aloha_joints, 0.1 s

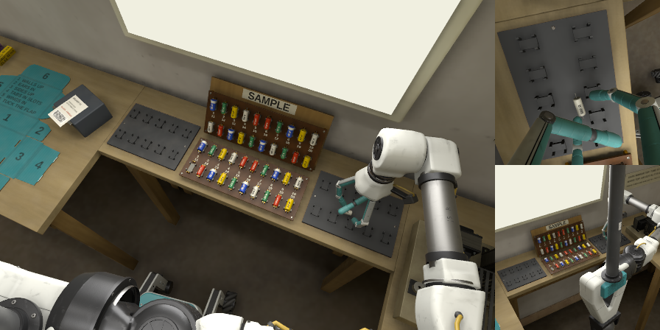R joints 100 87 -92 92 -89 93 57, 454 -517 35, -5 1 -100, -63 78 4, 58, tips 0 53 154, 23 13 200, -23 13 199. Torso joints 247. Base. Camera 95 -335 873, 45 13 -88, 24 -97 -2
[1.749, 1.511, -1.609, 1.612, -1.558, 1.620, 0.993, 0.33, 0.000, 0.053, 0.154, 0.023, 0.013, 0.200, -0.023, 0.013, 0.199, 0.247, 0.000, 0.000, 0.000]

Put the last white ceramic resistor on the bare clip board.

[1.735, 1.540, -1.584, 1.664, -1.566, 1.605, 1.486, 0.34, 0.000, 0.053, 0.154, 0.023, 0.013, 0.200, -0.024, 0.013, 0.200, 0.247, 0.000, 0.000, 0.000]
